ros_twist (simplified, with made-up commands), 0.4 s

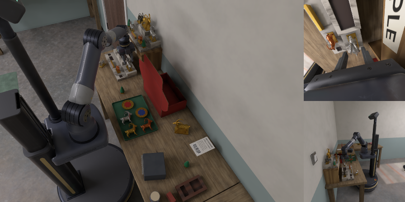R 477 404 120, 6 -17 -98, 100 2 5, 44. Base. Camera 122 -691 1147, 27 55 -79, 91 -42 2

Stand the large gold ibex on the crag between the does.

twist: {linear: {x: -0.001, y: -0.039, z: 0.247}, angular: {x: 0.02, y: 0.00, z: 0.08}}
gripper: {position: 0.052}
cmd_vel: {linear: {x: 0.000, y: 0.000}, angular: {z: 0.000}}
